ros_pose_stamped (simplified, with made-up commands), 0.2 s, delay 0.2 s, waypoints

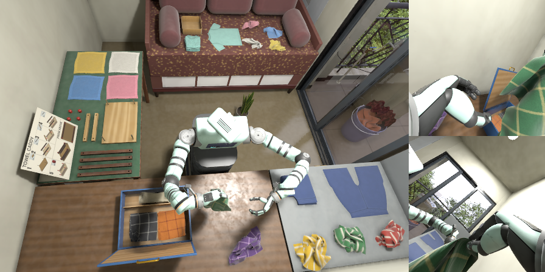R 509 -85 561, -6 73 -68, -6 68 73, 0, tips 12 28 105, 16 40 105, 2 38 105. L 539 85 397, -21 -91 -37, -97 22 0, 40, tips 13 -13 104, 18 -66 105, 3 -66 105. Base. Camera 714 -291 1580, -44 13 -89, 10 99 9
right_pose: {position: {x: 0.5094, y: -0.0854, z: 0.5611}, orientation: {x: 0.040, y: -0.917, z: -0.397, w: 0.018}}
right_gripper: {position: 0.0000}
right_thumb: {thumb_x: 0.0122, thumb_y: 0.0280, thumb_z: 0.1049}
right_index: {index_x: 0.0160, index_y: 0.0397, index_z: 0.1046}
right_middle: {middle_x: 0.0022, middle_y: 0.0382, middle_z: 0.1053}
left_pose: {position: {x: 0.5390, y: 0.0847, z: 0.3968}, orientation: {x: 0.515, y: -0.646, z: 0.351, w: 0.440}}
left_gripper: {position: 0.0402}
left_thumb: {thumb_x: 0.0128, thumb_y: -0.0130, thumb_z: 0.1042}
left_index: {index_x: 0.0175, index_y: -0.0656, index_z: 0.1051}
left_middle: {middle_x: 0.0032, middle_y: -0.0658, middle_z: 0.1051}
base: {forward: 0.0000, left: 0.0000, turn_left: 0.000}

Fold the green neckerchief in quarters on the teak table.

right_pose: {position: {x: 0.5092, y: -0.0854, z: 0.5612}, orientation: {x: 0.040, y: -0.917, z: -0.396, w: 0.018}}
right_thumb: {thumb_x: 0.0149, thumb_y: 0.0468, thumb_z: 0.0984}
right_index: {index_x: 0.0164, index_y: 0.0277, index_z: 0.0997}
right_middle: {middle_x: 0.0043, middle_y: 0.0327, middle_z: 0.1025}
left_pose: {position: {x: 0.5497, y: 0.0675, z: 0.4025}, orientation: {x: 0.518, y: -0.621, z: 0.377, w: 0.452}}
left_gripper: {position: 0.0395}
left_thumb: {thumb_x: 0.0122, thumb_y: -0.0131, thumb_z: 0.1048}
left_index: {index_x: 0.0174, index_y: -0.0653, index_z: 0.1057}
left_middle: {middle_x: 0.0033, middle_y: -0.0661, middle_z: 0.1048}
base: {forward: 0.0000, left: 0.0004, turn_left: 0.000}
